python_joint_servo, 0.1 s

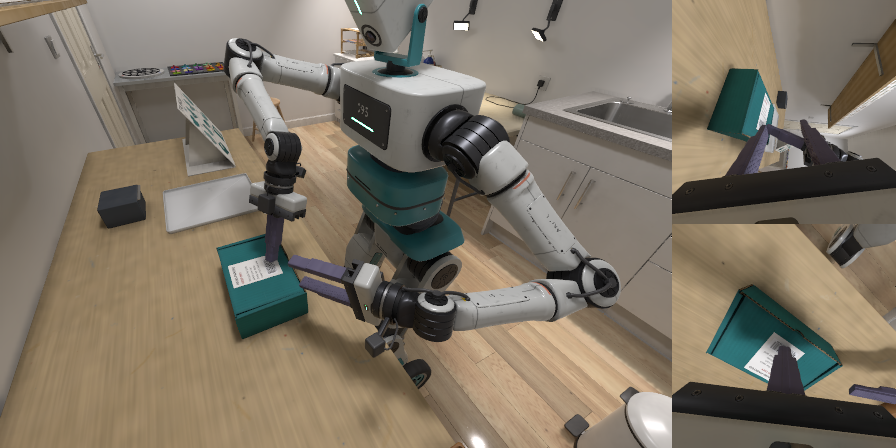R joints 108 6 -112 106 -96 60 -107, 419 60 898, 27 15 -95, -49 87 0, 0. L joints -33 46 19 126 -59 44 27, 391 199 958, 56 -82 -14, 25 0 97, 61. Torso joints 347. Base. Camera 513 600 1404, -35 -71 -61, -90 44 0
right.servo_j([1.887, 0.110, -1.958, 1.855, -1.676, 1.042, -1.872])
right.gripper.move(0.000)
left.servo_j([-0.570, 0.802, 0.323, 2.196, -1.024, 0.761, 0.478])
left.gripper.move(0.061)
torso.move(0.347)
base.move(0.000, 0.000, 0.000)

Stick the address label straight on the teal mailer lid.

right.servo_j([1.962, 0.199, -1.899, 1.924, -1.596, 1.092, -1.921])
right.gripper.move(0.026)
left.servo_j([-0.576, 0.811, 0.405, 2.141, -0.959, 0.843, 0.459])
left.gripper.move(0.072)
